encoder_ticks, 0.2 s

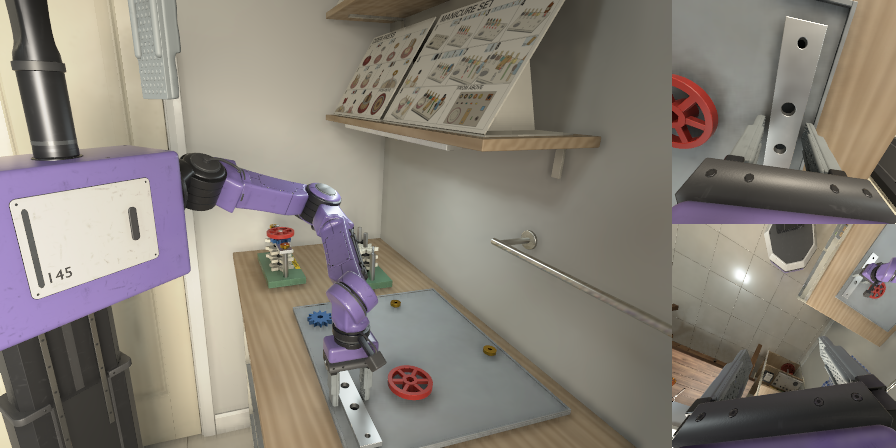R joints 157 -1 16 49 48 -139 67, 508 -166 581, 0 0 -100, 0 100 0, 94. L joints 58 62 99 110 42 91 -19, 442 263 23, 0 0 -100, -65 -76 0, 52. Torso joints 833. Base. Camera 764 -285 572, -52 80 -30, 84 55 1
3838,2036,2226,2607,2596,461,2807,94,2704,2758,3177,3301,2526,3089,1834,52,833,0,0,2048

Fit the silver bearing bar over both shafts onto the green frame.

3837,2036,2226,2606,2597,461,2807,94,2704,2758,3177,3301,2526,3089,1834,0,833,0,0,2048
